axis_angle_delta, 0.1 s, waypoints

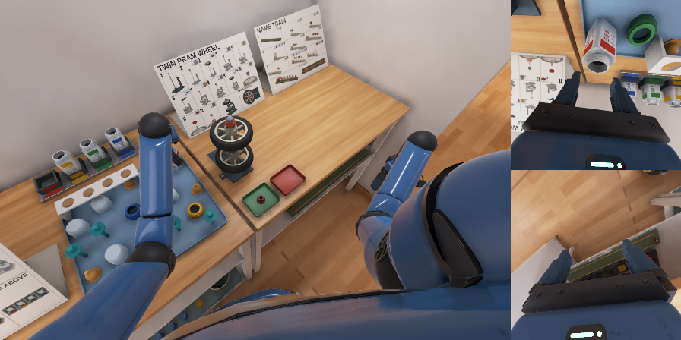R 367 -642 772, 0 0 -100, 0 100 0, 94. L 697 94 919, 56 10 -82, -17 99 0, 56. Base. Head -19 55. Camera 98 -24 1509, 54 -19 -82, -33 -94 0

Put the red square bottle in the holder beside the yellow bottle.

right position: 0.0 0.0 0.0
left position: 0.1 0.0 -2.6; rotation: 0.03 -0.15 -0.99 0.2; gripper: 3.2
base: 0.0 0.0 0.0
